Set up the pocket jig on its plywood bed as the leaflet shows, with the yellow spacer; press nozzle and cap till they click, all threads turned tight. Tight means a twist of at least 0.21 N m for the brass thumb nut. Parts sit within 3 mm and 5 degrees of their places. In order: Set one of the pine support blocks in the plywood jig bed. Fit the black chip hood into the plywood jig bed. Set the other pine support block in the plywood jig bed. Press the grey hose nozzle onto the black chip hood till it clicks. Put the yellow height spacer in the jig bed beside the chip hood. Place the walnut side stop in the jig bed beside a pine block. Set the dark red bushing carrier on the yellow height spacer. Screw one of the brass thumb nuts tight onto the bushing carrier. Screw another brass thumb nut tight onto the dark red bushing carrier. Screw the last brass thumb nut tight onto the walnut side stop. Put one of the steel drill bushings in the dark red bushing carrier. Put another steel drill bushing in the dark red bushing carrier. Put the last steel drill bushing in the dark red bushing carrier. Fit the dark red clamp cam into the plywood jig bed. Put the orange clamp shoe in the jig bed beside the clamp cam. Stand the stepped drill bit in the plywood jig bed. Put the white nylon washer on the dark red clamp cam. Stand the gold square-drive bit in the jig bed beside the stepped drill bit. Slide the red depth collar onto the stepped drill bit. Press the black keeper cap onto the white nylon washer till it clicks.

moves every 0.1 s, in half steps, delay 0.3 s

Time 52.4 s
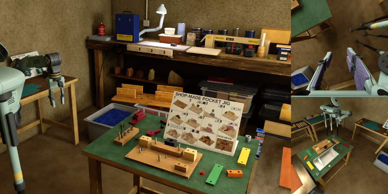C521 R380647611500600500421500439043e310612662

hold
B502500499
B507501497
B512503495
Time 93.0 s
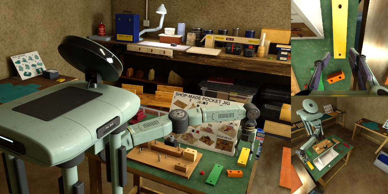C521 R633694558500600500588500452055e543644550

R501528503
R501536503
R501534503
R500528500
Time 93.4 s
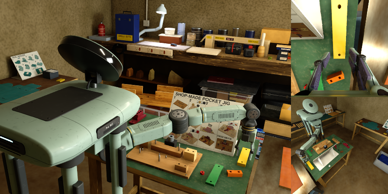C521 R633697558500600500588500452055e543646551

R500520500
R499510502
R500502500
hold
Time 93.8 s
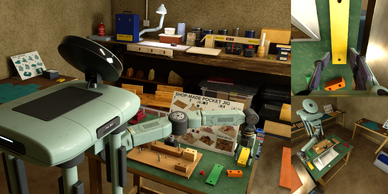C521 R633704559500600500588500452055e543649553

R501500498500502500460
R500500500500502500460
R500500500500500500460
R500500500500500500460
